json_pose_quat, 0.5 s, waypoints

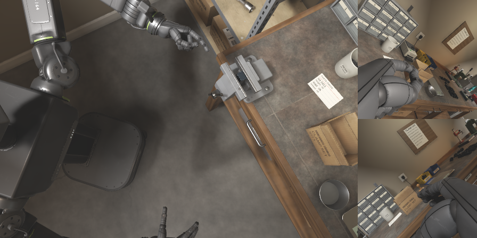R 529 -80 183, 13 99 -8, 99 -12 10, 81, tips 13 -10 103, 18 89 104, 3 90 105, -11 90 102, -24 88 86. L 417 358 292, 59 -80 -10, -79 -60 12, 0, tips 28 -66 80, 24 -92 102, 4 -33 54, -8 -32 50, -19 -32 46. Camera 478 67 936, -5 17 -98, 95 30 0
{"right": {"position": [0.529, -0.080, 0.183], "rotation": [0.419, -0.529, -0.512, -0.531], "gripper": 0.081, "thumb": [0.013, -0.010, 0.103], "index": [0.018, 0.089, 0.104], "middle": [0.003, 0.090, 0.105], "ring": [-0.011, 0.090, 0.102], "little": [-0.024, 0.088, 0.086]}, "left": {"position": [0.417, 0.358, 0.292], "rotation": [0.338, 0.681, -0.292, 0.580], "gripper": 0.000, "thumb": [0.028, -0.066, 0.080], "index": [0.024, -0.092, 0.102], "middle": [0.004, -0.033, 0.054], "ring": [-0.008, -0.032, 0.050], "little": [-0.019, -0.032, 0.046]}}

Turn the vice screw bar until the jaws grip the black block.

{"right": {"rotation": [0.419, -0.528, -0.512, -0.532]}, "left": {"position": [0.433, 0.271, 0.130], "rotation": [0.486, 0.481, -0.218, 0.697], "ring": [-0.008, -0.031, 0.050], "little": [-0.018, -0.032, 0.046]}}
